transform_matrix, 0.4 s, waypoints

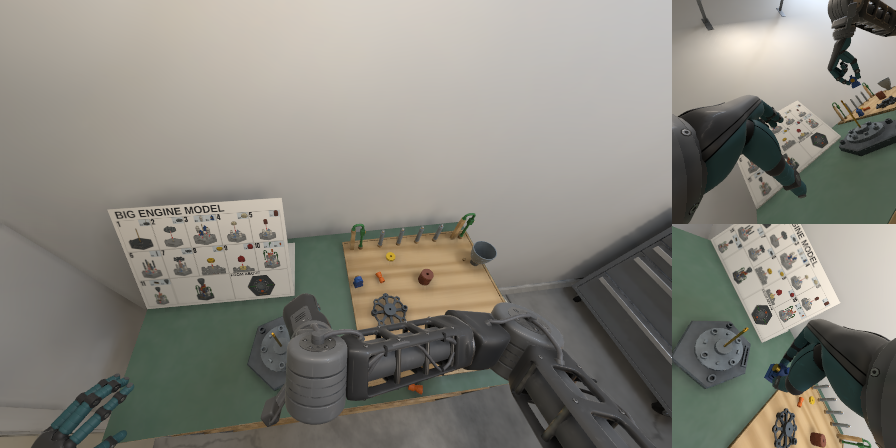R 395 18 190, 11 -24 -96, 90 43 0, 10, tips 15 28 125, 15 61 126, 7 45 63, -10 44 55. L 299 376 150, 64 -42 -64, -55 34 -76, 96, tips 15 12 123, 21 -106 124, 4 -106 125, -13 -107 122. Base. Camera 235 -9 721, 62 -8 -78, -12 -99 0
right matrix: -0.415 0.903 0.114 0.395 0.870 0.430 -0.242 0.018 -0.267 -0.001 -0.964 0.190; gripper: 0.010; thumb: 0.015 0.028 0.125; index: 0.015 0.061 0.126; middle: 0.007 0.045 0.063; ring: -0.010 0.044 0.055
left matrix: -0.543 -0.547 0.637 0.299 -0.839 0.341 -0.423 0.376 0.014 -0.764 -0.645 0.150; gripper: 0.096; thumb: 0.015 0.012 0.123; index: 0.021 -0.106 0.124; middle: 0.004 -0.106 0.125; ring: -0.013 -0.107 0.122
base: 0.000 0.000 0.000

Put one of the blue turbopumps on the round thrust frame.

right matrix: -0.643 0.745 0.177 0.380 0.718 0.667 -0.198 0.107 -0.266 0.000 -0.964 0.198; gripper: 0.000; thumb: 0.016 0.043 0.120; index: 0.018 0.047 0.120
left matrix: -0.544 -0.547 0.637 0.299 -0.839 0.342 -0.423 0.376 0.014 -0.765 -0.644 0.150
